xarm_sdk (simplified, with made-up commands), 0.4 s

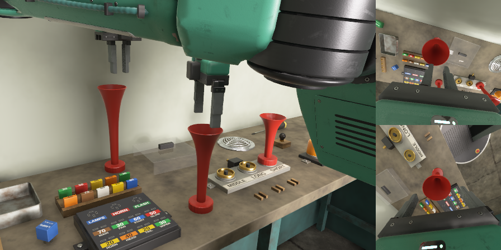R 396 111 236, 0 0 -100, -95 33 0, 104. L 675 195 304, 1 0 -100, 11 -99 0, 25. Base. Camera -103 508 412, 78 -55 -30, -56 -83 4
right.set_servo_cartesian([396.2, 111.1, 236.5, -179.8, 0.1, -109.0])
right.set_gripper_position(802)
left.set_servo_cartesian([675.1, 194.7, 303.8, 179.7, -0.3, 6.0])
left.set_gripper_position(190)
base.move(0.0, 0.0, 0.0)

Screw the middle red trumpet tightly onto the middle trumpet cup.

right.set_servo_cartesian([395.9, 111.0, 233.0, -179.8, 0.3, -109.1])
left.set_servo_cartesian([675.1, 194.4, 303.8, 179.8, -0.3, 6.0])
base.move(-0.1, 0.1, 0.0)
